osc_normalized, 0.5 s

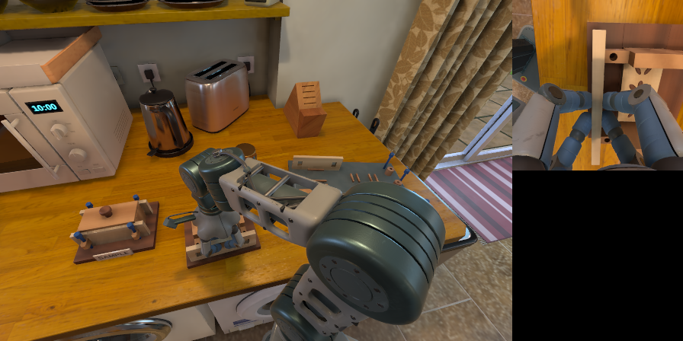R 247 380 77, 0 0 -100, 99 -11 0, 15, tips 0 -18 156, 17 0 156, 0 16 156, -20 0 155. Base. Head 21 45. Camera 16 192 624, 66 25 -71, 36 -93 0

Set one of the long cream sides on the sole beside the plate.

[0.024, 0.016, 0.000, 0.000, 0.000, 0.000, 0.97, -0.006, -0.122, 0.077, 0.169, 0.016, 0.113, -0.016, 0.160, 0.118, -0.144, 0.016, 0.093, 0.000, 0.000, 0.000, 0.000, 0.000]
